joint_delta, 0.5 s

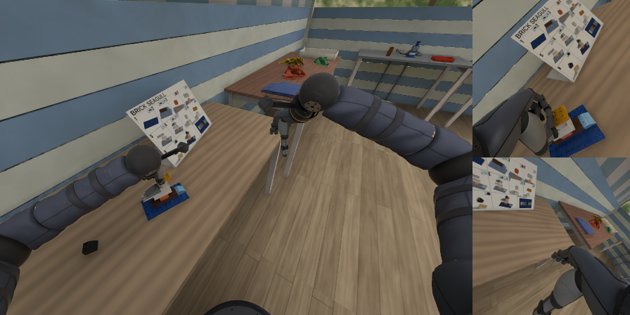R joints 86 50 -68 113 -117 90 -122, 545 -196 242, 0 0 -100, 100 0 0, 96, tips 15 -12 123, 21 106 124, 4 106 125, -13 107 122, -28 104 102. L joints 58 42 -60 116 31 -107 85, 538 215 111, 5 1 -100, -85 -53 -5, 0, tips 18 -40 102, 20 -52 104, 6 -43 70, -10 -40 62, -21 -40 56. Torso joints 602. Base. Camera 130 -10 561, 74 -8 -67, -11 -99 0

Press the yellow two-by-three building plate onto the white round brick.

R501494498491499500497500 L482501489488487520502500t500497501i499502500m500500494r500499494l500499497 T499
